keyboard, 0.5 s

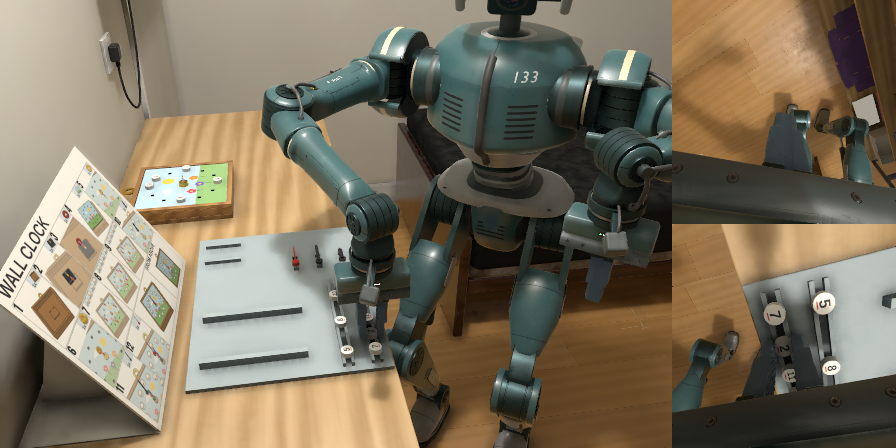R 38 659 757, -1 100 0, -99 -1 -14, 18. L 352 542 692, 0 100 1, -83 0 55, 0. Base. Camera 690, -1 52 85, 100 3 0

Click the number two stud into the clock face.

R> a9 r41 w10 x18
